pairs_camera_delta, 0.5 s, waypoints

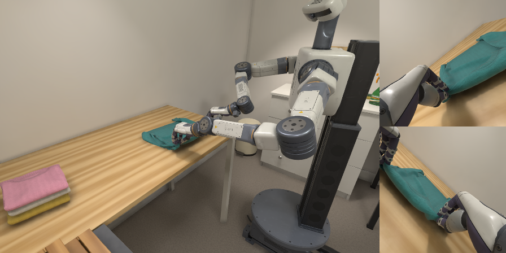R 108 -9 1163, -39 76 52, -85 -52 12, 0, tips 15 39 124, 21 53 126, 4 52 126, -13 47 122, -28 49 110. L -45 66 998, -33 71 63, 69 63 -35, 0, tips 14 -39 124, 22 -50 126, 4 -50 125, -13 -47 122, -28 -49 110. Base. Camera 1315, 1 -91 -42

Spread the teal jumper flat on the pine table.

R: position x=+26 y=+33 z=-9 rotation rx=-0.6 ry=+0.6 rz=-1.4 thumb thumb_x=+5 thumb_y=+35 thumb_z=-18 index index_x=-2 index_y=-21 index_z=-10 middle middle_x=+1 middle_y=-11 middle_z=-6 ring ring_x=+0 ring_y=+0 ring_z=+0 little little_x=+0 little_y=+1 little_z=+0 | L: position x=+26 y=+33 z=-8 rotation rx=-0.9 ry=+0.7 rz=-1.2 grip=+1 thumb thumb_x=+5 thumb_y=-34 thumb_z=-18 index index_x=-3 index_y=+21 index_z=-10 middle middle_x=+1 middle_y=+7 middle_z=-4 ring ring_x=+0 ring_y=+0 ring_z=+0 little little_x=+0 little_y=+0 little_z=+0 | base forward=+0 left=+0 turn_left=+0.0
